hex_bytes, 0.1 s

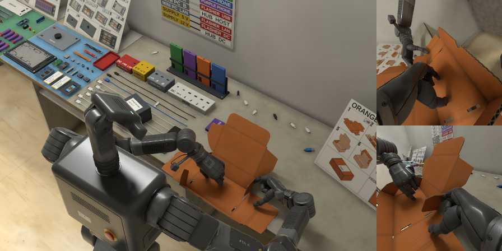R 203 1488 1035, -71 69 15, 2 -20 98, 52, tips 15 2 125, 11 94 124, 6 44 74, -10 40 66, -21 39 60. L 51 1502 1102, 16 97 18, -77 0 64, 35, tips 14 -10 124, 15 -75 125, 6 -44 73, -10 -40 65, -22 -39 58. Base. Camera 2299, -2 73 68, 100 3 0

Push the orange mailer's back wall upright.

8127FD7F77CF80C74B77F8008008008008008008008008008008008008008008007FD807802800800800CB1800800800800800800800800800800800800800800800801800803
